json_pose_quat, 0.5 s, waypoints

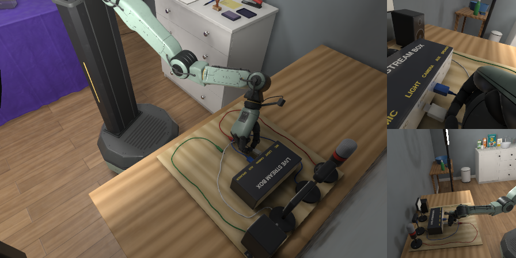R 811 -203 794, 39 -11 -91, -37 -93 -5, 0, tips 22 45 129, 25 63 131, 8 54 77, -13 52 68. Camera 868 -797 1577, -30 57 -77, 88 47 1
{"arm": {"position": [0.811, -0.203, 0.794], "rotation": [0.015, 0.959, -0.190, 0.209], "gripper": 0.000, "thumb": [0.022, 0.045, 0.129], "index": [0.025, 0.063, 0.131], "middle": [0.008, 0.054, 0.077], "ring": [-0.013, 0.052, 0.068]}}

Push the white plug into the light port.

{"arm": {"position": [0.815, -0.204, 0.796], "rotation": [0.005, 0.963, -0.195, 0.184], "thumb": [0.023, 0.049, 0.126], "index": [0.026, 0.058, 0.128], "middle": [0.008, 0.054, 0.076]}}
